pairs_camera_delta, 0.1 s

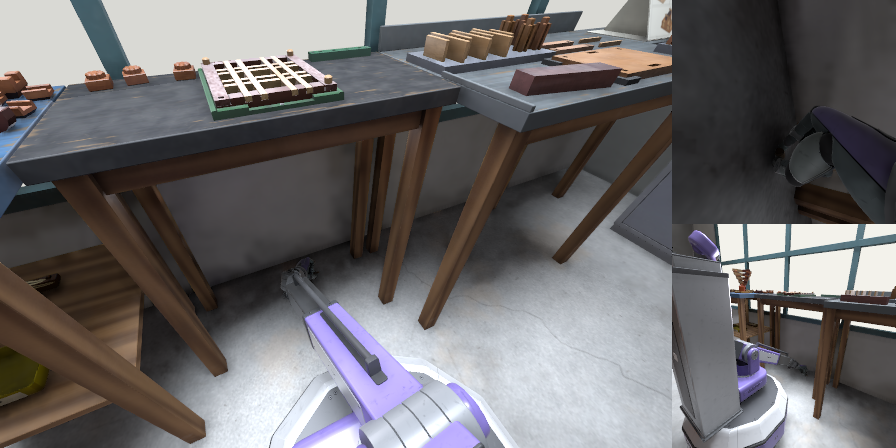R -96 217 1215, 61 36 71, -41 -62 67, 0, tips 14 38 122, 16 63 122, 6 34 83, -8 30 72, -17 32 63. Base. Camera 1000, 0 -73 -68

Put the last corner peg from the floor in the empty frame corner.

position x=+0 y=+0 z=+0 thumb thumb_x=+1 thumb_y=+9 thumb_z=-3 index index_x=+0 index_y=-5 index_z=-1 middle middle_x=+0 middle_y=-2 middle_z=-4 ring ring_x=+0 ring_y=-1 ring_z=-4 little little_x=+0 little_y=-1 little_z=-4
